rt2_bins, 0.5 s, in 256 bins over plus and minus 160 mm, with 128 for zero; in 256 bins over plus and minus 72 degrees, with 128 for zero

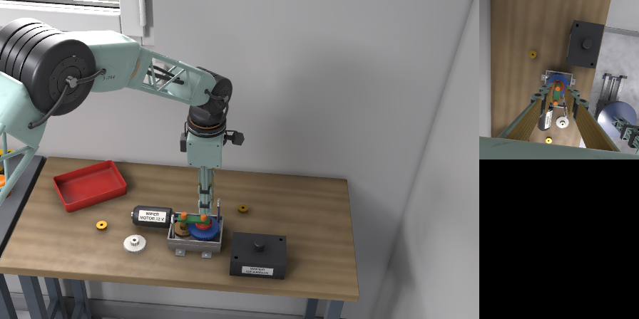R 808 -505 145, 0 -1 -100, -100 0 0, 32. Camera -290 -601 1237, 76 1 -65, 6 -100 5

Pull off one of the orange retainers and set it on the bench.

0 131 132 123 128 128 128 208
